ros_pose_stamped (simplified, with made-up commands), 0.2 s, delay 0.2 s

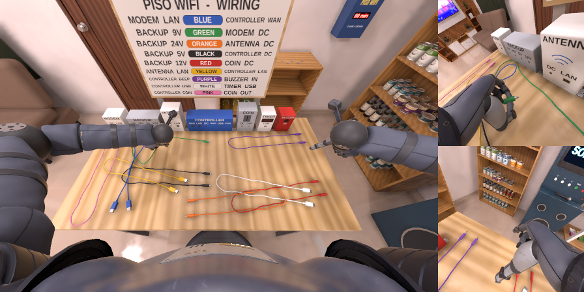R 451 -421 163, 34 3 -94, 10 -100 0, 72, tips 15 -12 123, 15 106 124, 6 43 74, -10 40 66, -21 39 60. L 547 276 47, 23 -8 -97, -32 -95 0, 0, tips 16 -37 105, 18 -57 108, 6 -45 63, -10 -43 56, -22 -42 51. Base. Head 0 54. Camera 123 0 623, 58 0 -81, 0 -100 0
right_pose: {position: {x: 0.4511, y: -0.4208, z: 0.1627}, orientation: {x: -0.984, y: -0.048, z: -0.173, w: 0.008}}
right_gripper: {position: 0.0718}
right_thumb: {thumb_x: 0.0151, thumb_y: -0.0123, thumb_z: 0.1230}
right_index: {index_x: 0.0154, index_y: 0.1056, index_z: 0.1238}
right_middle: {middle_x: 0.0060, middle_y: 0.0434, middle_z: 0.0742}
right_ring: {ring_x: -0.0098, ring_y: 0.0401, ring_z: 0.0663}
right_little: {little_x: -0.0215, little_y: 0.0393, little_z: 0.0597}
left_pose: {position: {x: 0.5466, y: 0.2759, z: 0.0475}, orientation: {x: 0.979, y: -0.163, z: 0.120, w: 0.019}}
left_gripper: {position: 0.0000}
left_thumb: {thumb_x: 0.0157, thumb_y: -0.0373, thumb_z: 0.1047}
left_index: {index_x: 0.0184, index_y: -0.0574, index_z: 0.1085}
left_middle: {middle_x: 0.0064, middle_y: -0.0451, middle_z: 0.0625}
left_ring: {ring_x: -0.0097, ring_y: -0.0435, ring_z: 0.0557}
left_little: {little_x: -0.0220, little_y: -0.0418, little_z: 0.0510}
base: {forward: 0.0000, left: 0.0000, turn_left: 0.000}
head: {pan: 0.001, tilt: 0.948}

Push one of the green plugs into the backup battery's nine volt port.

right_pose: {position: {x: 0.4512, y: -0.4207, z: 0.1627}, orientation: {x: -0.984, y: -0.048, z: -0.173, w: 0.008}}
right_gripper: {position: 0.0716}
right_thumb: {thumb_x: 0.0149, thumb_y: -0.0120, thumb_z: 0.1231}
right_index: {index_x: 0.0156, index_y: 0.1056, index_z: 0.1242}
right_middle: {middle_x: 0.0060, middle_y: 0.0434, middle_z: 0.0741}
right_ring: {ring_x: -0.0098, ring_y: 0.0402, ring_z: 0.0661}
right_little: {little_x: -0.0213, little_y: 0.0393, little_z: 0.0597}
left_pose: {position: {x: 0.5251, y: 0.1884, z: 0.0457}, orientation: {x: 0.945, y: -0.307, z: 0.107, w: 0.034}}
left_thumb: {thumb_x: 0.0184, thumb_y: -0.0474, thumb_z: 0.1004}
left_index: {index_x: 0.0209, index_y: -0.0449, index_z: 0.1009}
left_middle: {middle_x: 0.0065, middle_y: -0.0451, middle_z: 0.0625}
left_ring: {ring_x: -0.0098, ring_y: -0.0437, ring_z: 0.0555}
left_little: {little_x: -0.0217, little_y: -0.0418, little_z: 0.0510}
head: {pan: 0.002, tilt: 0.948}
